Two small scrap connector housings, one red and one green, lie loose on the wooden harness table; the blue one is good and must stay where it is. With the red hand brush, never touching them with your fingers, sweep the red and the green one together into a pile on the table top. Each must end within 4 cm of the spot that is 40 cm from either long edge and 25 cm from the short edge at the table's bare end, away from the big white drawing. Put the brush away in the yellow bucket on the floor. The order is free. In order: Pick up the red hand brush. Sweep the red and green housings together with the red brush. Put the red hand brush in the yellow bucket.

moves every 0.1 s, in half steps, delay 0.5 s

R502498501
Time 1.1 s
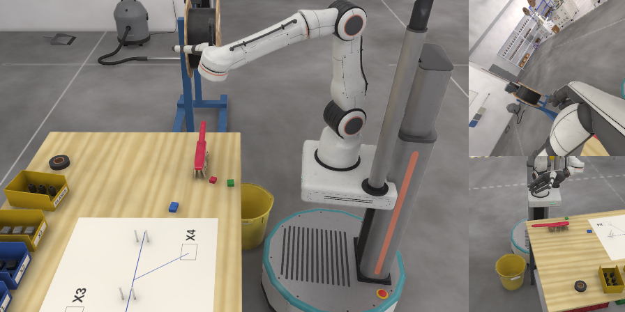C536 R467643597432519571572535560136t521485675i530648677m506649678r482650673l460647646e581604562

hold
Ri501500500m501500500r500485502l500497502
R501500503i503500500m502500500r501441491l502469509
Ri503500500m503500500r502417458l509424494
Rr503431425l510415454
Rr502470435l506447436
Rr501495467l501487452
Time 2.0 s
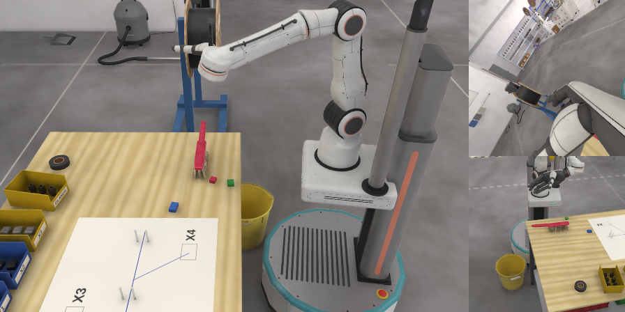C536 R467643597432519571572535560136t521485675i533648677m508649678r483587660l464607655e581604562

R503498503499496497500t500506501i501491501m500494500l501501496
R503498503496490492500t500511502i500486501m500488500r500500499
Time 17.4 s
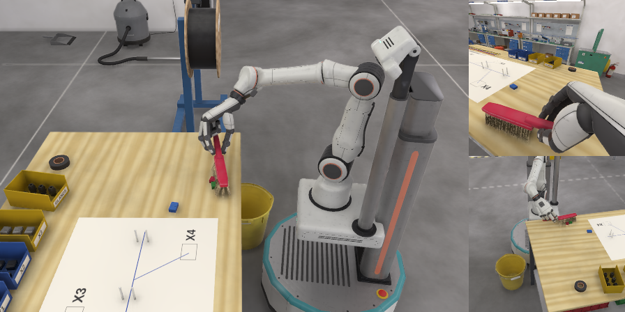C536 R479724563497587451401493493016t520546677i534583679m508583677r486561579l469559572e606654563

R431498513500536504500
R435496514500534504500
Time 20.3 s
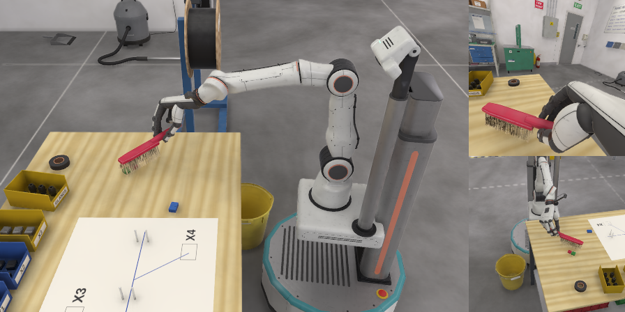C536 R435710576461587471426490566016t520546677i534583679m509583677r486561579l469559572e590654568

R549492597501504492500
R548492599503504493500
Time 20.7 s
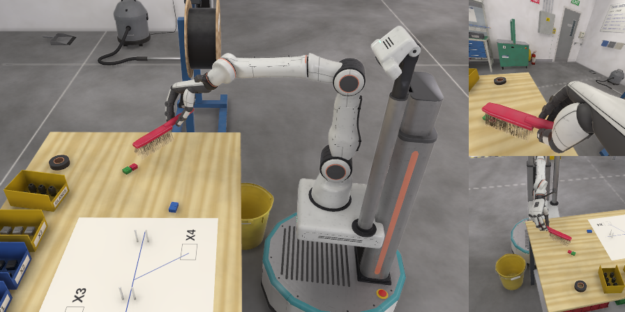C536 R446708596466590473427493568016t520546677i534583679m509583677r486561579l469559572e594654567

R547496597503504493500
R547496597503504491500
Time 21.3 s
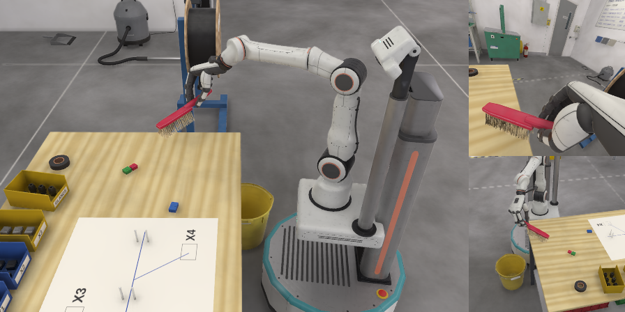C536 R462706629473593476429497571016t520546677i534583679m509583677r486561579l469559572e592654569

R552540577504506489500
R553556571505506487500
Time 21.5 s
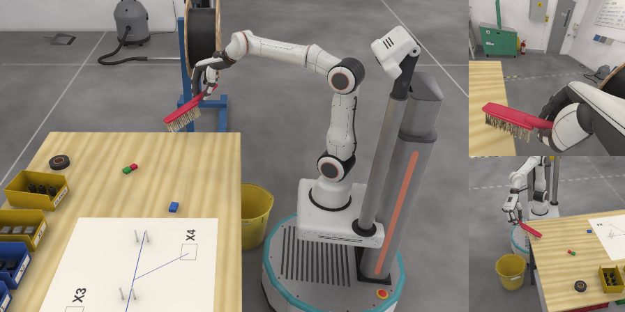C536 R466706637475594477430499571016t520546677i534583679m509583677r486561579l469559572e591654570

R552572556506508485500
R549582542506508485500
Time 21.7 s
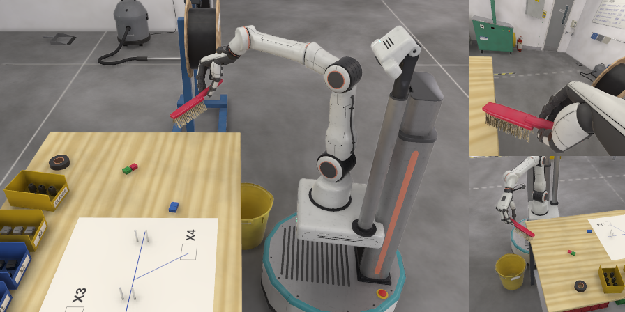C536 R473707650479596479432501573016t521546677i534583679m509583677r486561579l469559572e588654574

R544590525507508486500
R540596513507508486500
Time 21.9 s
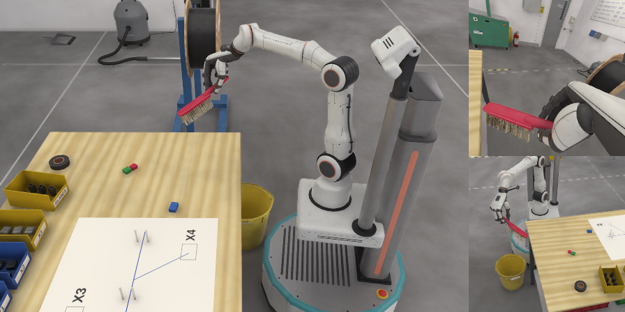C536 R479711659483597481433503575016t521546677i534583679m509583677r486561579l469559572e586655577

R533598502506506485500
R531600497506506485500t506527491i497483494
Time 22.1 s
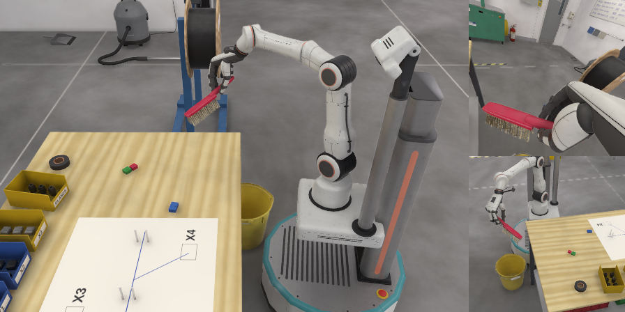C536 R485718667487598483436505576016t521546677i534583679m508583677r486561579l469559572e585655579

R529602492505506487500
R529602492505508487500
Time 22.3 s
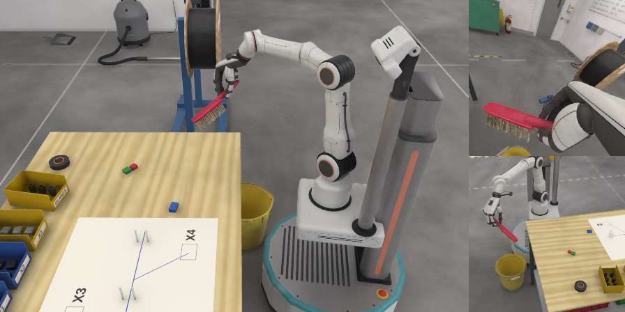C536 R490728671492599485438507578016t521546677i534583679m508583677r486561579l469559572e585655579

R529600492505508487500
R529600492505506487500
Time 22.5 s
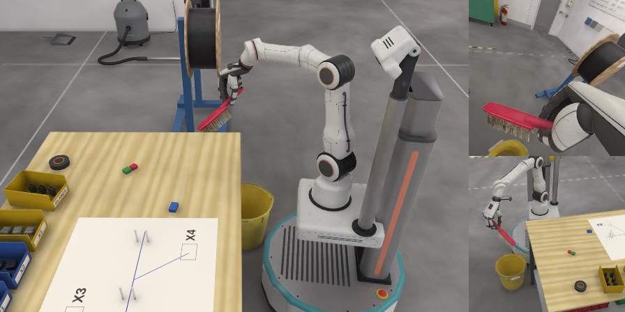C536 R495739673498599487441509580016t521546677i534583679m508583677r486561579l469559572e585655580

R531602492505506487500
R531600492507506488500
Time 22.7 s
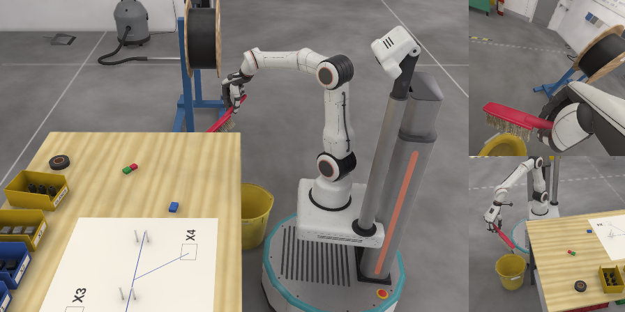C536 R498750672503599489443511582016t521545677i534584679m508583677r486561579l469559572e583655581

R529602492507506488500
R529602492505506487500
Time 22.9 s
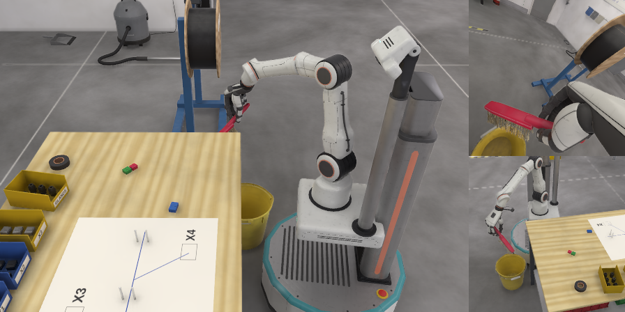C536 R501759672507599490446512583016t522545677i534584679m508583677r486561579l469559572e583656582

R529604492505506487500
R528602493505506487500t503528491m500491496
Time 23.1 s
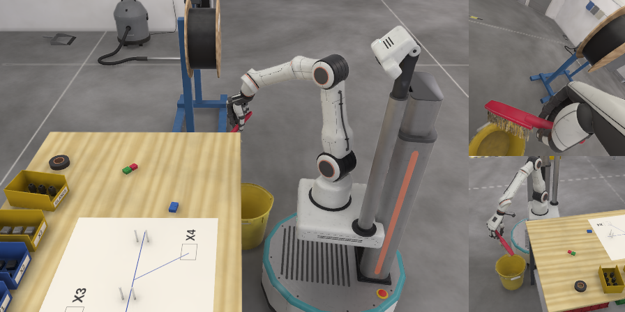C536 R505771671512599491449514585016t522545677i534584679m508583677r486561579l469559572e580656584

R528600493505506487500
R528596493506506489500
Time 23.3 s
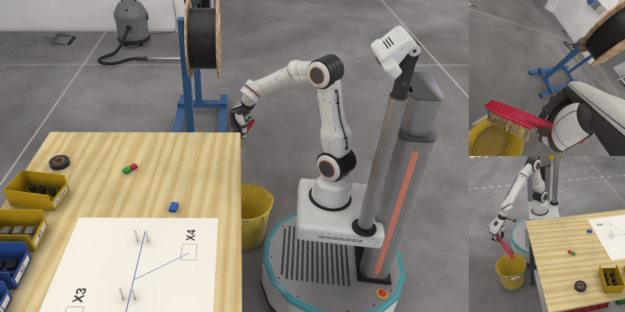C536 R509785671518598493452515587016t522545677i534584679m508582677r486561579l469559572e575659588

R522572493505504493500
R512542496504502495500
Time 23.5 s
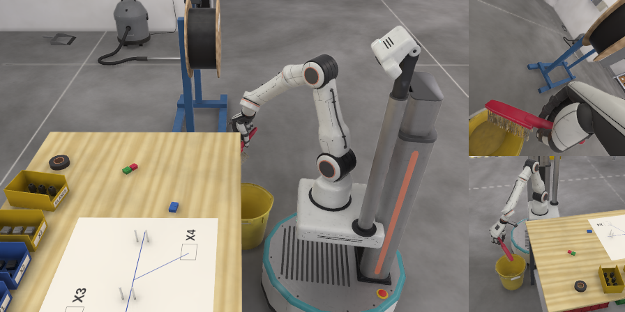C536 R513796670523597494455516588016t522545677i534584679m508582677r486561579l469559572e570661593

R504516500
R503504499
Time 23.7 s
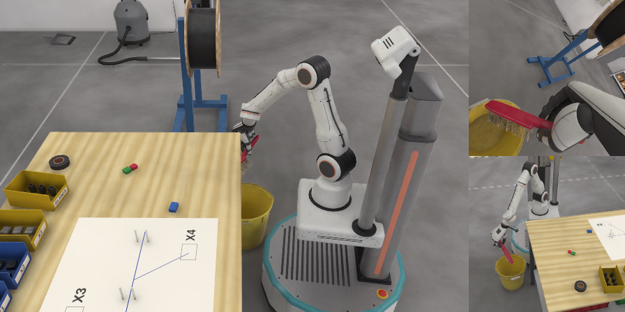C536 R516808670528596495458517589016t522545677i534584679m509583677r486561579l469559572e564665598

hold
hold
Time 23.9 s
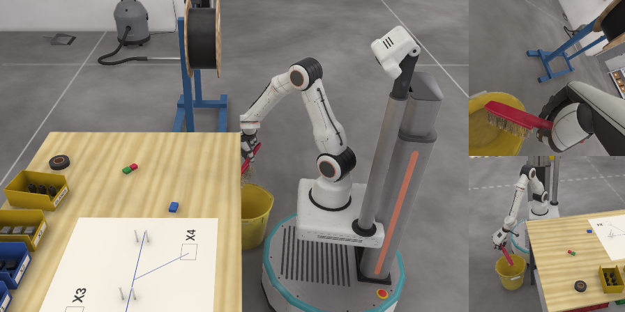C536 R519818669532595496461517590016t522545677i534584679m509583677r486561579l469559572e560669602

hold
hold
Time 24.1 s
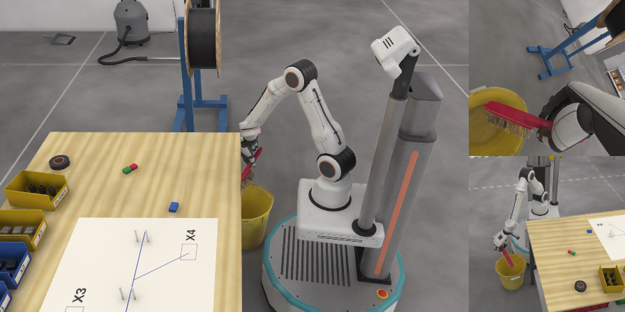C536 R520822669534594497462517591016t522545677i534584679m509583677r486561579l469559572e558670603

hold
R499498497
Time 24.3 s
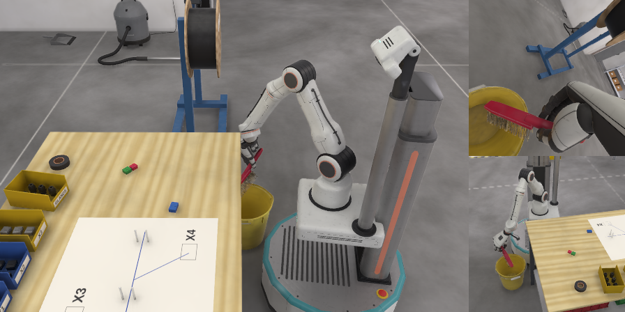C536 R521822669534594497462517591016t522545677i534584679m509583677r486561579l469559572e558670603

hold
hold
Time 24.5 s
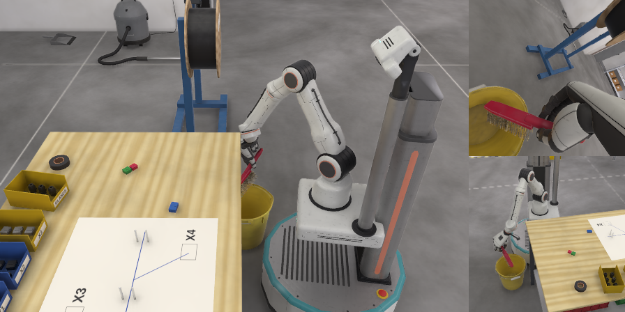C536 R521822669534594497462516591016t522545677i534584679m509583677r486561579l469559572e558670603

hold
R501510498
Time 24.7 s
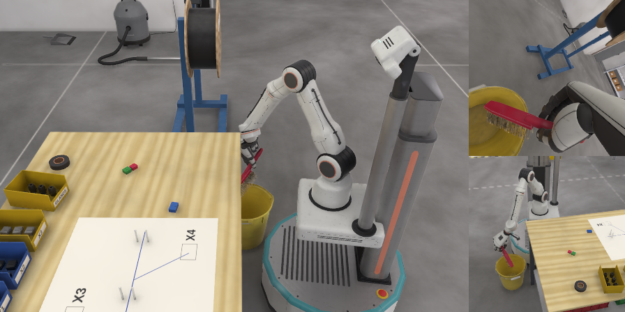C536 R520822669534594497462516591016t522545677i534584679m509583677r486561579l469559572e558670603

R501528496
R502556494
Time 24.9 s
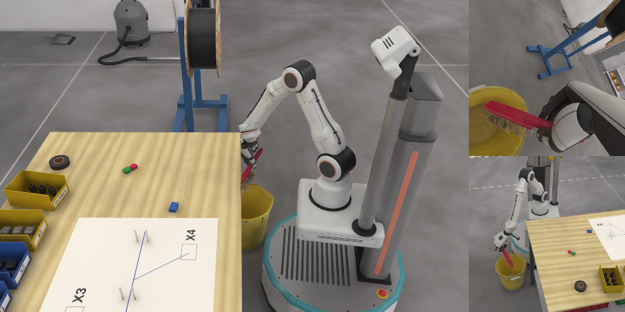C536 R520822669534594497462516591016t522545677i534584679m509583677r486561579l469559572e558670602

R503578493499498502500
R503592491499496502500
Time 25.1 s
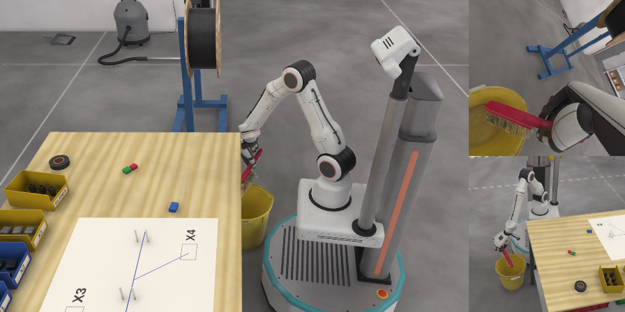C536 R520822669534594497462516591016t522545677i534584679m509583677r486561579l469559572e558670602

R504596489
R504598489501496503500
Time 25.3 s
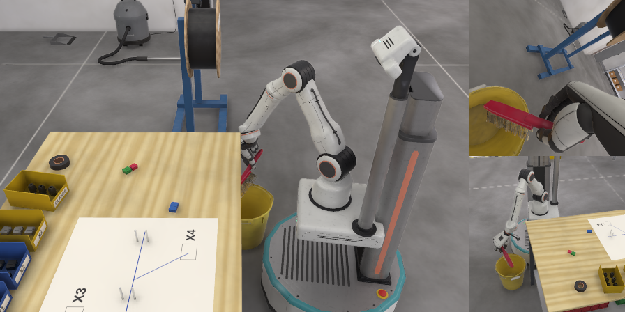C536 R520825668534594497462517591016t522545677i534584679m509583677r486561579l469559572e556672604

R503596491
R503596491501498503500
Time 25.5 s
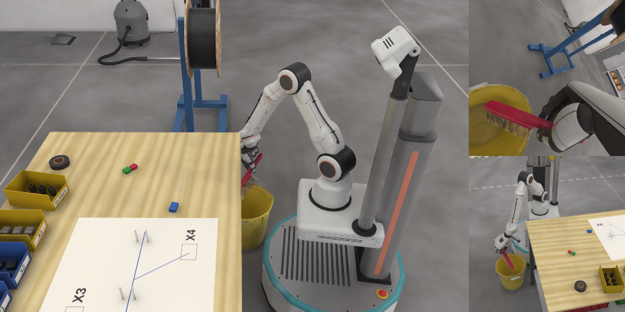C536 R521834668534594497461517591016t522545677i534584679m509583677r486561579l469559572e552677608

R502594490501498503500
R502596490501496503500t502527491
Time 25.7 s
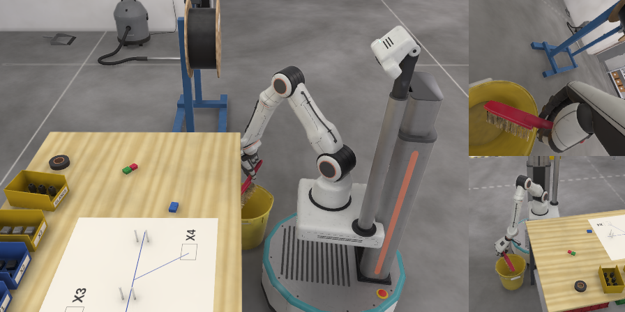C536 R521842667534594497460517590016t522546677i534584679m509583677r486561579l469559572e549680610

R503596491
R503588493500498504500
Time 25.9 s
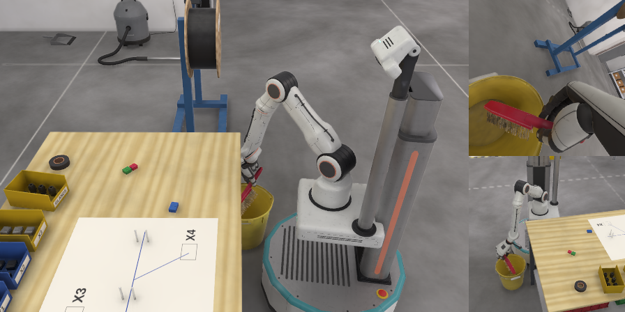C536 R521856666534594497459517590016t522546677i534584679m509583677r486561579l469559572e542692617

R503580493
R501562496501498503500
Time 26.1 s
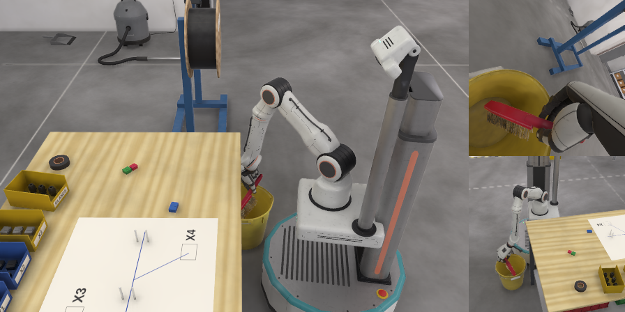C536 R522867665534594498459517589016t522546677i534584679m509583677r486561579l469559572e538701620

R501546498
R500530500
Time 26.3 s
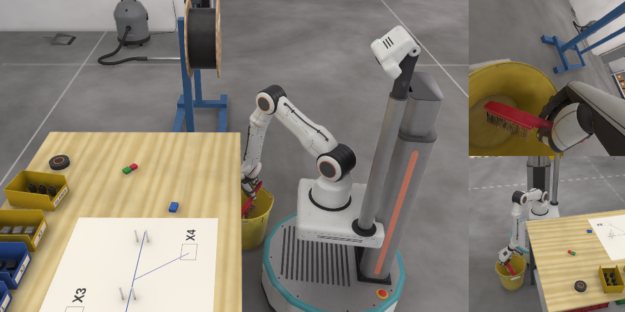C536 R522878664534594498458517589016t521546677i534584679m509583677r486561579l469559572e534710623

R501524498
hold
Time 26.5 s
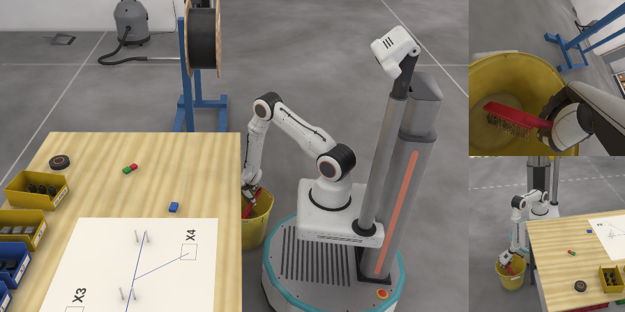C536 R522887664533594498457517589016t521546677i534584679m509583677r486561579l469559572e533719625

R501502498
hold
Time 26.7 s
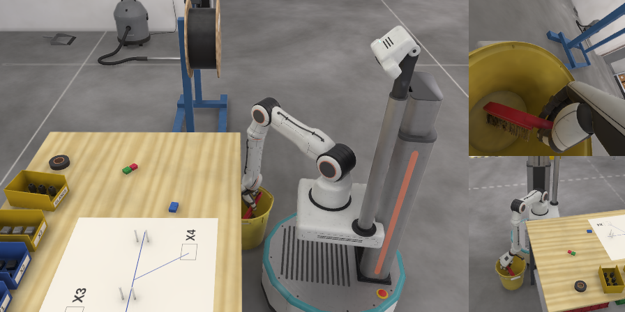C536 R522892663534594499456517588016t521546677i534584679m509583677r486561579l469559572e532722626

hold
Rt502514496i499492497m499494498
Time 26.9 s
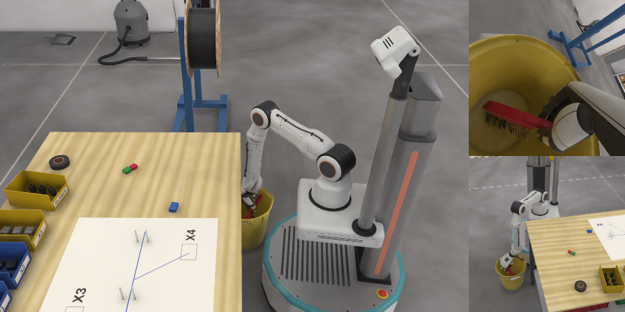C536 R522895664533594499456516588016t520546677i534583679m509584678r486561579l469559572e531727626

R500498500t499500500i500499500m500499500
R500496500t500499500i500501500m500501500
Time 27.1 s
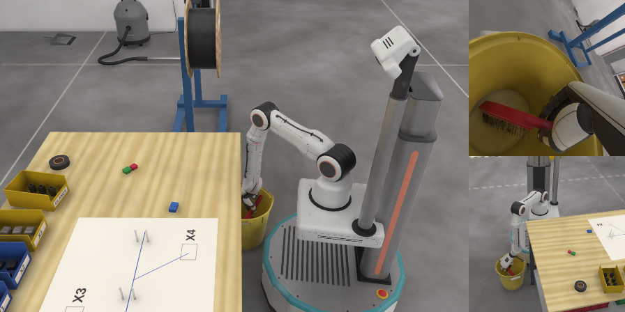C536 R522896663533594499456516588016t520546677i534583679m509584678r486561579l469559572e531727626

Rt500499500i500502500m500502500
R500494500t500499500i500502500m500502500
R500492500t500498500i499503500m500503500
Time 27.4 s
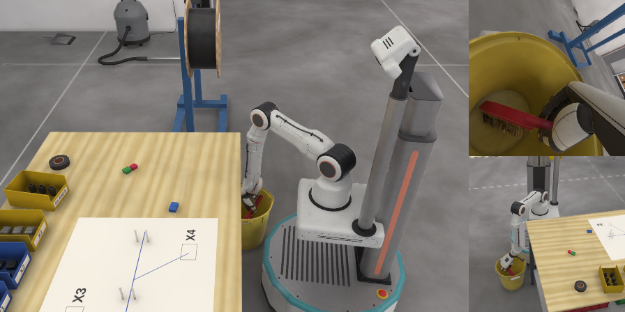C536 R522896663533594499456516588016t520546677i534583679m509584678r486561579l469559572e531727627

R498486499t501493499i499510499m500508499r500498505l501498504
R498478499t501489499i500514499m500513499l500498504
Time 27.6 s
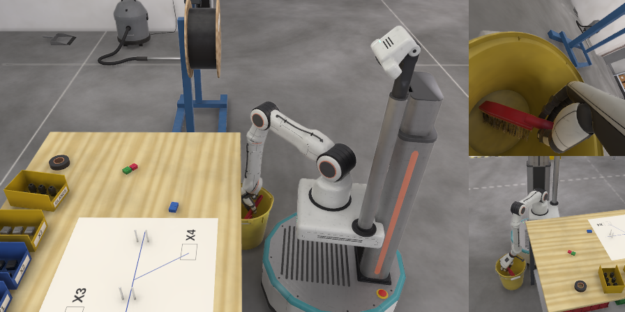C536 R522896663533594499456516588019t520544677i534584679m509584678r486561579l469559572e531727627

R498460499t501485500i500516499m500516500r500498510l501498508
R498442499t501484501i500517500m500517501r500499507l501498506
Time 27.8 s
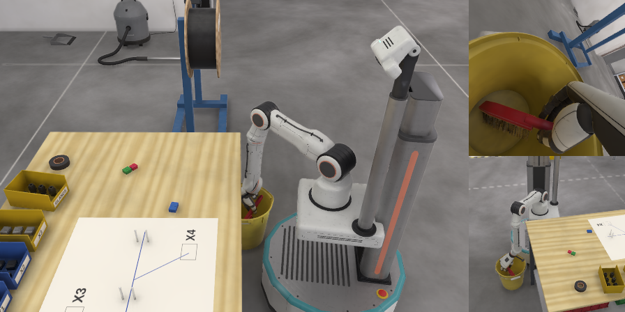C536 R522896663533594499456516588021t520543677i534585679m509586678r486561579l469559572e531727627

R497426501t501483500i500517500m500517500l500500504
R497414501t500489500r500500503l500500502
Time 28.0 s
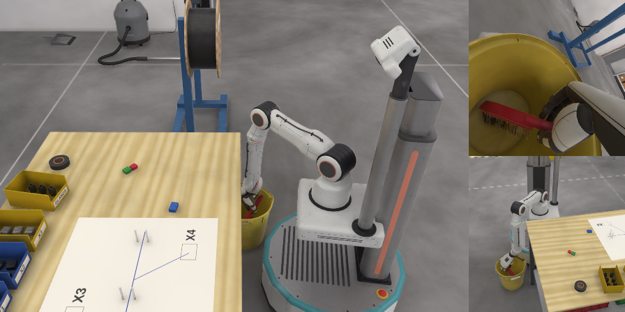C536 R522895663533594499456516588024t520542677i533587679m509588678r486561579l469559572e531726626

R496404500t500495500m500506500r500500503l500500503
R496404500t500499500
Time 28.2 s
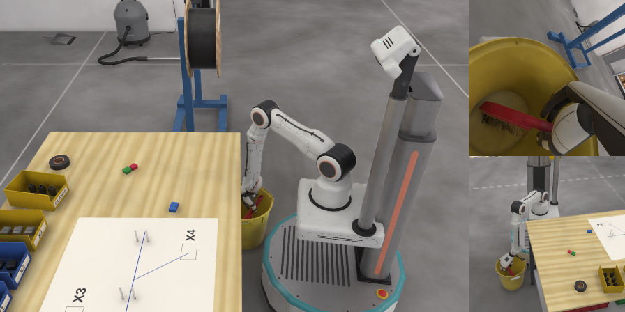C536 R522892663533594499456516588041t520534676i533597678m509597677r486559584l469557576e532722626

R496406500r500499502
R497408501
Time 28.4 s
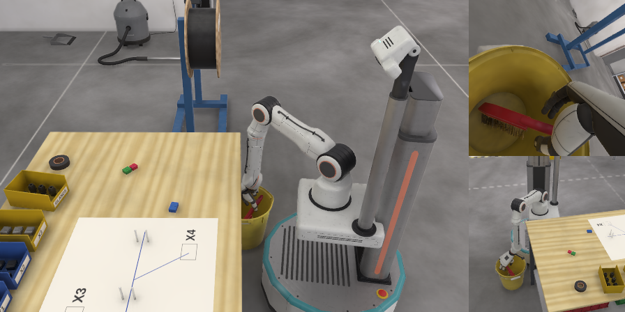C536 R521885663532595499456516588063t521524677i533608678m509608678r486558590l470556581e533715624

R498420499l501500501
R498436499
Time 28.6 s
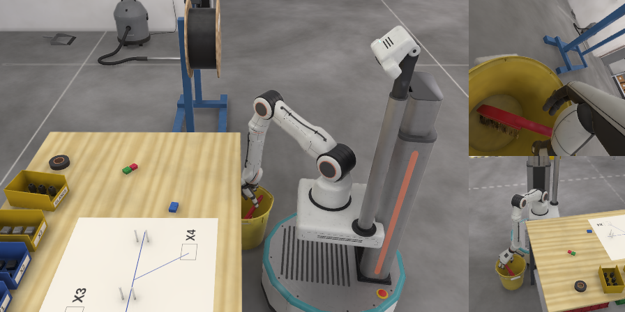C536 R521875663532595500456515588078t521516677i533616678m509616678r486558591l469556582e536705621

R500458500
R500476500
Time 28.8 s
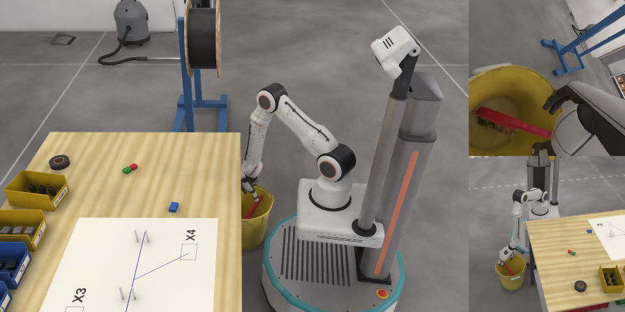C536 R520864663532595500456515588079t521516677i533616678m509617678r486558593l469556584e539696618

R500488500
hold
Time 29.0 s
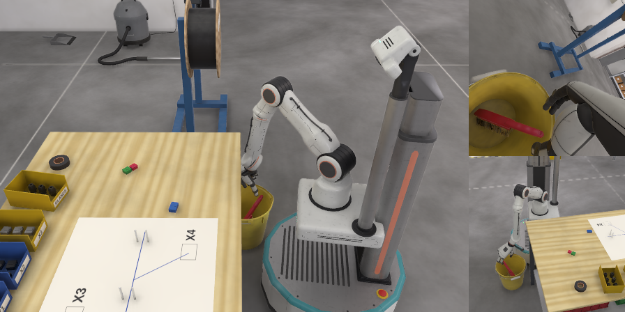C536 R520855664532595500456515588079t521516677i533616678m509617678r486557594l469556584e543688614

hold
hold
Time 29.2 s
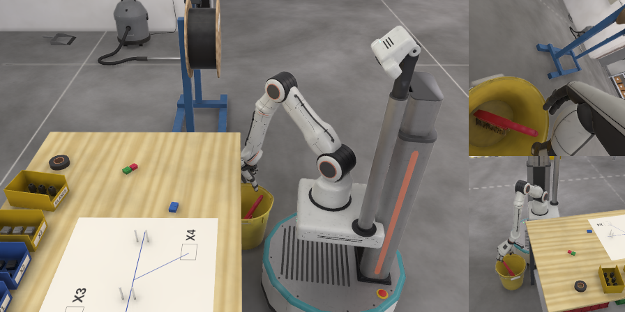C536 R520848663532595499456515588079t521516677i533616678m509617678r486557594l470556585e545685612

hold
hold
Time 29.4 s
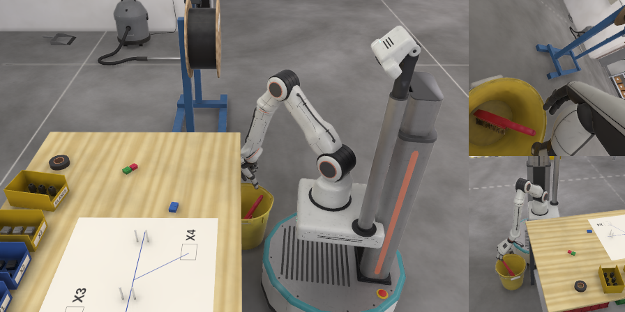C536 R520846663532595499456516588079t521516677i533616678m509617678r486557594l470556585e546684612

hold
hold
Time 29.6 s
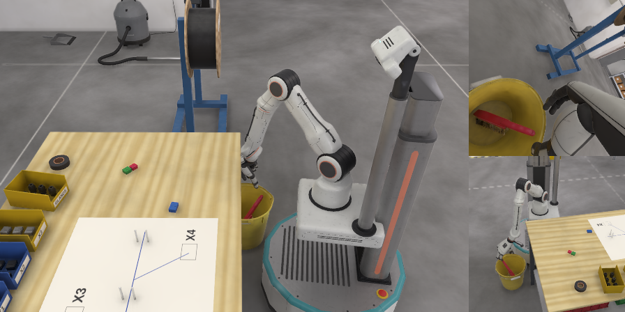C536 R520846663533595499456516588079t521516677i533616678m509617678r486557594l470556585e546684612

hold
hold
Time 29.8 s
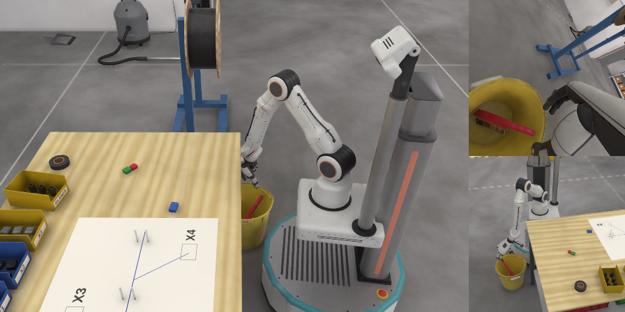C536 R520846663533594499456516588079t521516677i533616678m509617678r486557594l470556585e546684612

hold
hold
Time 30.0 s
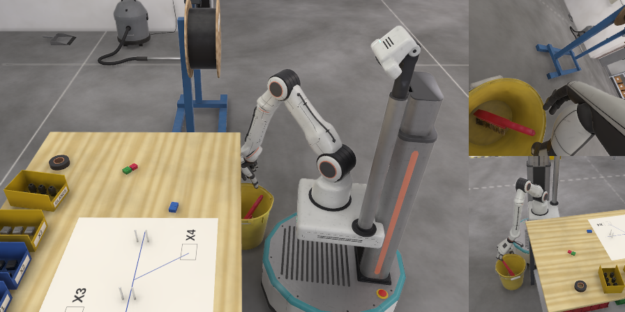C536 R520846663533594499456516588079t521516677i533616678m509617678r486557594l470556585e546684612

hold
hold
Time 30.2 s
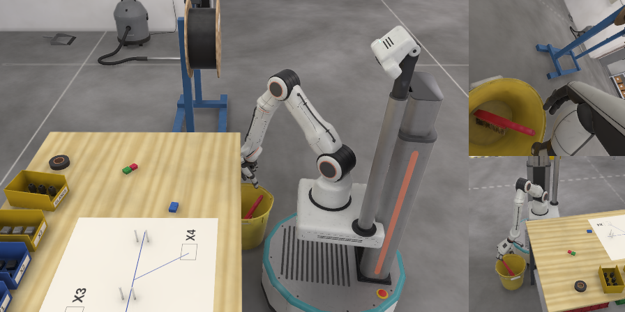C536 R520846663533594499456516588079t521516677i533616678m509617678r486557594l470556585e546684612

hold
